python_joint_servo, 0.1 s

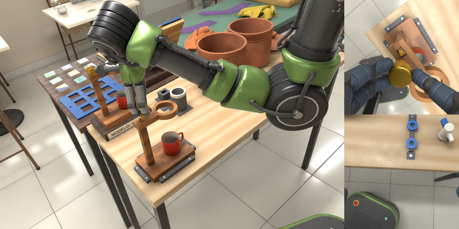R joints 14 -14 117 50 -109 50, 424 -175 173, 43 25 -87, 50 -87 0, 126, tips 0 -75 146, 12 74 147, -12 74 147. L joints 63 1 120 42 -108 116, 307 519 239, 0 0 -100, 95 -31 0, 21, tips 0 19 145, 12 -18 146, -12 -19 146. Torso joints 755. Camera -232 554 628, 77 -15 -63, -29 -95 -12
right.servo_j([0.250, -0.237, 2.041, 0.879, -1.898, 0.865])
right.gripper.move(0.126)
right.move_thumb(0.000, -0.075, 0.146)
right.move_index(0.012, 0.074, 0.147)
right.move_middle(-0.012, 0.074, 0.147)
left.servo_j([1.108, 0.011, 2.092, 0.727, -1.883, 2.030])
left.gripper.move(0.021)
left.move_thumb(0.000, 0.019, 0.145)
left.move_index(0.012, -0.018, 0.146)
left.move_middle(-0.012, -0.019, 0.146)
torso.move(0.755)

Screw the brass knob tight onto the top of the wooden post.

left.servo_j([1.112, 0.035, 2.059, 0.726, -1.878, 2.021])
left.gripper.move(0.006)
left.move_thumb(0.000, 0.010, 0.143)
left.move_index(0.012, -0.011, 0.143)
left.move_middle(-0.012, -0.011, 0.144)
